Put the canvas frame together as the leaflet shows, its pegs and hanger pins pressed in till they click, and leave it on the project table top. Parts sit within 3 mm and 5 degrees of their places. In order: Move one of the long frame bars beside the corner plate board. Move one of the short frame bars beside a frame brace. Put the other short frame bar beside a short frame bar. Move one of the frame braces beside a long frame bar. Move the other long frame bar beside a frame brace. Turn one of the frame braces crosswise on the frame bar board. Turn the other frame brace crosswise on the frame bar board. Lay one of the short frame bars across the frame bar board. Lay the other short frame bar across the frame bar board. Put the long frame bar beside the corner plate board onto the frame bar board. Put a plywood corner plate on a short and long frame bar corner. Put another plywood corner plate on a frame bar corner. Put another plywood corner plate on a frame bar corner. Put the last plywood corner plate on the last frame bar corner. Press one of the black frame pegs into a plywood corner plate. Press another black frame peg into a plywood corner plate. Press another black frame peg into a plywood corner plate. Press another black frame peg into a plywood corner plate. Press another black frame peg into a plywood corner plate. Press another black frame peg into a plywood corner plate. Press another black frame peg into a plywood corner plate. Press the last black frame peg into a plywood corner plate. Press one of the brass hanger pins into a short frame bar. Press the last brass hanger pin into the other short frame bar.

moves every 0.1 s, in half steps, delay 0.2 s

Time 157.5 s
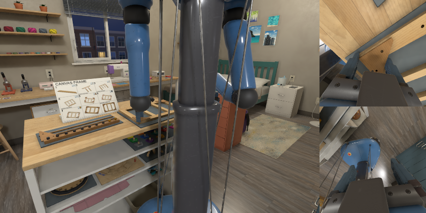C518 R576592499500600500599500510093e589547421 L466612517500600500515500599071e477556438

hold
hold
L498502499500500500500
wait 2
L498478499
L495454497
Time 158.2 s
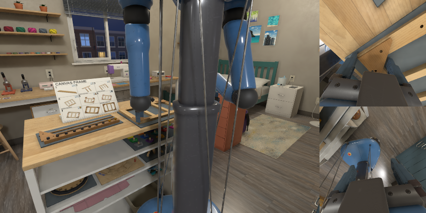C518 R576593499500600500599500510093e589547421 L466612517500600500515500599081e477556438

L473448487
L446458474503500499500
L417476460
L396490453503500499500
L387498448504500500500
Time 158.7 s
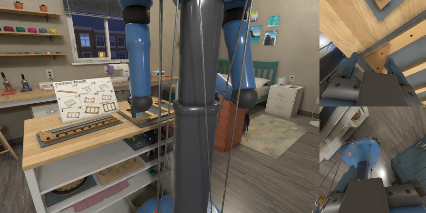C518 R576593499500600500599500510093e589547421 L457601513500600502515498599081e478556437

L383498446
L383498446503500502500
L382498448503498502500
L382500448503498502500
L383500446504500500500
